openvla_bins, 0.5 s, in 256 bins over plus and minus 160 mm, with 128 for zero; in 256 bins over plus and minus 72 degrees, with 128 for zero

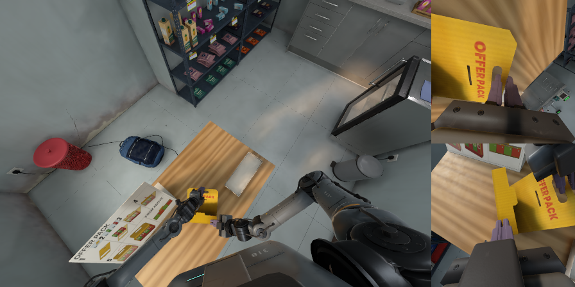R -12 432 786, -65 24 73, 6 -93 36, 3. L -81 282 863, 29 -20 94, 6 -97 -22, 12. Base. Head -17 69. Camera 1010, 0 -36 -93

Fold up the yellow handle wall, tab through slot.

128 128 128 128 128 128 18 125 151 84 166 131 127 1 128 128 128 128 128
